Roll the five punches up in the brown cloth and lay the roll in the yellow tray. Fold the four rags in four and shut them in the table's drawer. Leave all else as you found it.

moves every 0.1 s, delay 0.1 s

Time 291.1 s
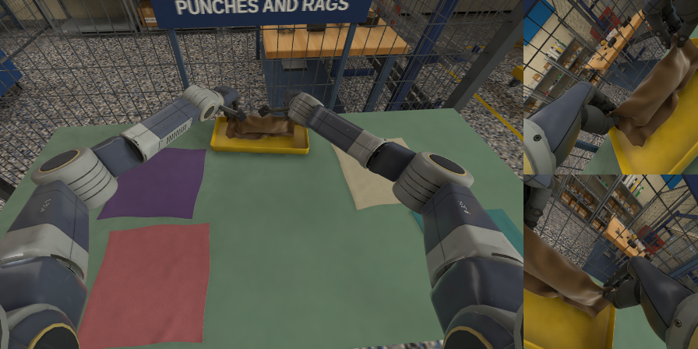C552 R523626412502593536495464593001t515536624i521552626m504551626r488547622l472549609e576583309 L475626414499593537463534413000t516464624i522448626m503451626r487453622l472451609e420580308 E500552

R500503491 L500503491
R500503492498500500500 L500503492499500500500e498499499
R500503492 L499503492498500500500
R500503492499500500500 L500502492
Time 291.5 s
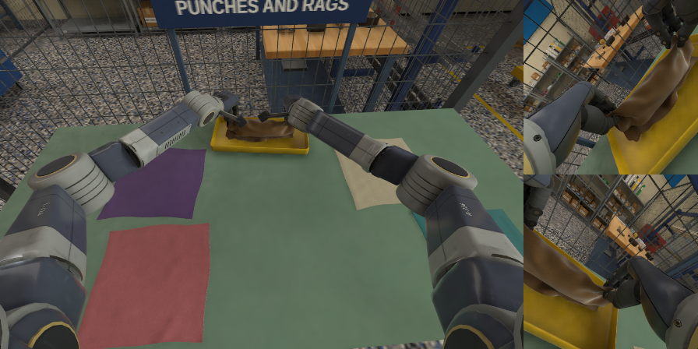C552 R523628410501594534495466594001t515536624i521552626m504551626r488547622l472549609e578584308 L474628412499594535463532413000t516464624i522448626m503451626r487453622l472451609e419581307 E500552

R500503491499500500500 L500504491499500500500
R500503491498500500500 L500504491498500500500
R500504492 L500503491
R500504492498500500500 L500503492499500500500
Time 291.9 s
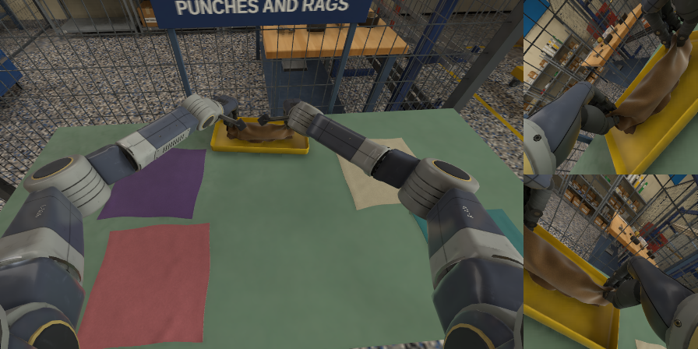C552 R523630406502595532495468595000t515536624i521552626m504551626r488547622l472549609e579585308 L474630408499595533463530412000t516464624i522448626m503451626r487453622l472451609e417582306 E500552

R500504492498500500500 L500504492498500500500
R500504492498500500500 L500504492498500500500
R500505492498500500500 L500504492498500500500
R500505493498500500500 L500504492497500500500
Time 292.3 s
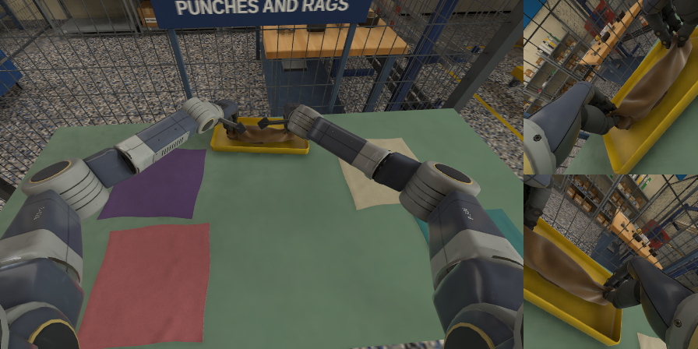C552 R523633404502596529495471595000t515536624i521552626m504551626r488547622l472549609e580586307 L474633405499595530463528411000t516464624i522448626m503451626r487453622l472451609e416583305 E500552

R500504493497500500500 L500504493497500500500
R500504493 L500504493498500500500
R500503494498500500500 L500504494498500500500
R500503495498500500500 L500503494498500500500
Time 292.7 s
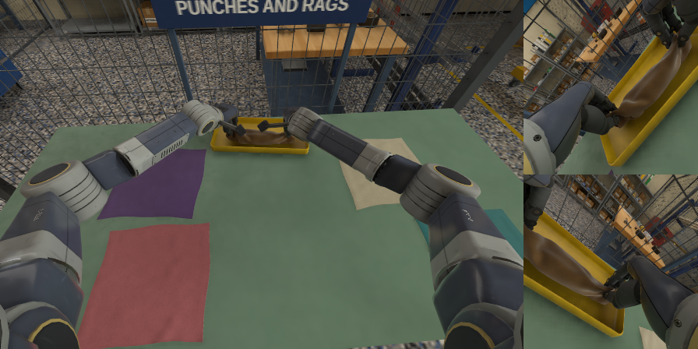C552 R523635401502596527495473596000t515536625i521552626m504551626r488547622l472549609e580587306 L474635403499596527463525410000t516464624i522448626m503451626r487453622l472451609e416584304 E500552

R500502496 L500502495498500500500
R500502496499500500500 L500501496
hold
hold
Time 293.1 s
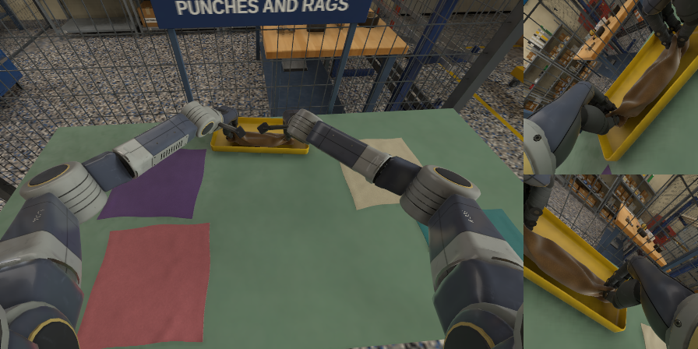C552 R523636400502597525495475597000t515536625i521551626m504551626r488547622l472549609e580588306 L474636402499597525463523410000t516464624i522448626m503451626r487453622l472451609e416584304 E500552

hold
R501500500498500501500 L500501500498500500500
R501501502496500501500 L500502502496500500500
R501502503495500500500 L500502503495500501500
